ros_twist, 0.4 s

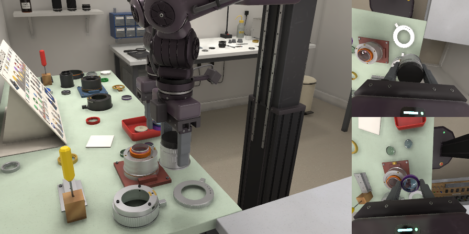R 344 85 133, 0 0 -100, -100 1 0, 49. L 389 277 157, 0 0 -100, -6 100 0, 58. Base. Camera 611 774 471, -38 -84 -40, -91 41 1

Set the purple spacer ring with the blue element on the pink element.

right_twist: {linear: {x: 0.131, y: 0.038, z: -0.002}, angular: {x: 0.00, y: 0.00, z: 0.00}}
right_gripper: {position: 0.040}
left_twist: {linear: {x: 0.000, y: 0.000, z: 0.000}, angular: {x: 0.00, y: 0.00, z: 0.00}}
left_gripper: {position: 0.040}
cmd_vel: {linear: {x: 0.000, y: 0.000}, angular: {z: 0.000}}
